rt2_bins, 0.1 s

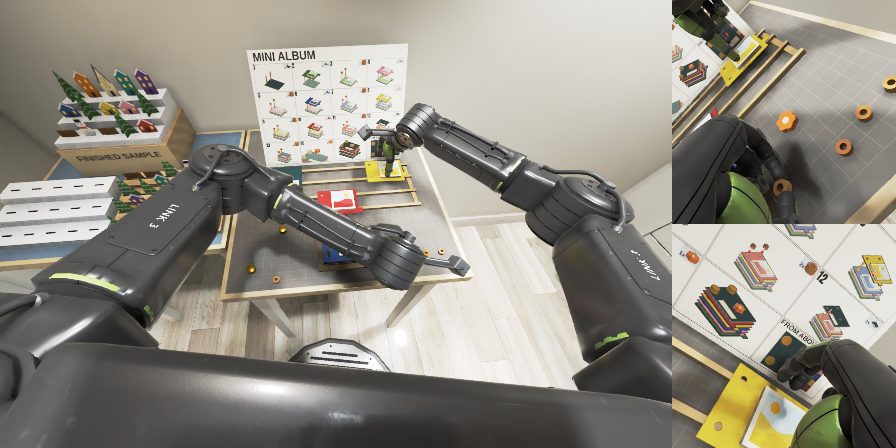R 647 -90 48, 1 0 -100, 99 14 1, 68, tips 15 5 125, 24 88 126, 6 89 125, -10 40 66, -21 39 59. L 355 -91 21, 0 0 -100, -100 4 0, 3, tips 18 -33 106, 18 -59 107, 7 -43 69, -10 -40 62, -21 -39 56. Base. Head 5 57. Camera 94 5 547, 55 5 -84, 9 -100 0

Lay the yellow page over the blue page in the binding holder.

0 128 128 128 128 128 128 74 128 128 128 128 128 128 128 128 128 128 128 128 128 128 128 134 138 132 128 128 141 255 128 128 128 128 128 128 128 128 126 128 128 128 128 128 128 128 128 128 128 128
